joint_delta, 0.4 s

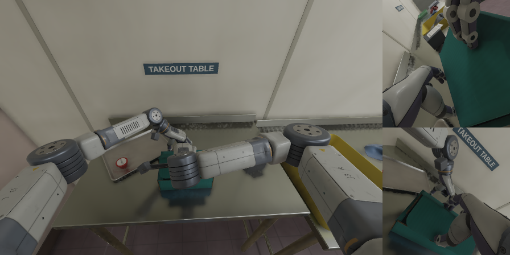R joints 80 18 -94 121 29 -99 99, 482 21 154, 21 0 -98, 98 1 21, 71, tips 15 3 124, 24 90 125, 6 90 125, -10 40 66, -21 39 60. L joints 74 20 -84 59 110 -62 -56, 624 36 66, -6 0 -100, -8 100 0, 70, tips 15 -4 125, 23 -89 125, 6 -89 125, -10 -40 66, -22 -39 60. Torso joints 793. Camera 135 -4 615, 77 -3 -63, -4 -100 0

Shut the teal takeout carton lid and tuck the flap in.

R489497453481398518519488t501501500i500500500m500499500r500500500l500500500 L500498500496502498498501t500500500i500500500m500500500r500500500l500500500
